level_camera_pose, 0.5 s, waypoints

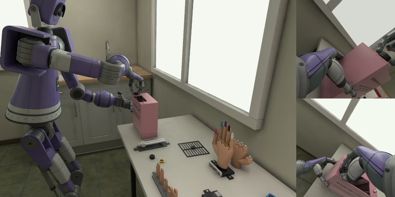R -72 368 1178, 0 100 0, 94 0 33, 21, tips 15 25 125, 24 62 125, 6 60 126, -10 40 66. L -48 493 1194, 32 8 -94, -95 0 -32, 96, tips 14 13 122, 21 -105 124, 4 -100 126, -13 -101 123. Base. Camera 607, 0 33 94, 100 0 0
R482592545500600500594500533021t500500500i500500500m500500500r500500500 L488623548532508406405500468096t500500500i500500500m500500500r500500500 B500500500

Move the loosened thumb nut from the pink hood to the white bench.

R482592545500600500534500594002t502521495i498490497m500491496r500501495 L488623548532508406405500468085t499477504i499512503m500514500r500503500
